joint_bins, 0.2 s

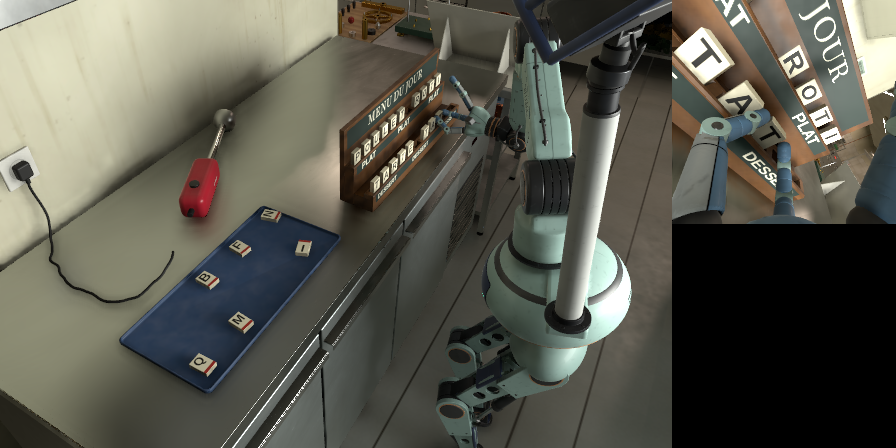R joints 80 53 114 117 93 -106, 273 -492 92, 97 -26 1, -23 -84 49, 99, tips 0 -27 147, 98 57 127, -29 17 147. Torso joints 268. Base. Camera 122 1044 971, 23 -71 -66, -95 -30 -1

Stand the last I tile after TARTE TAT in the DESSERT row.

129 126 133 128 128 127 178 128 128 128 128 128 128 128 128 128 128 128 128 128
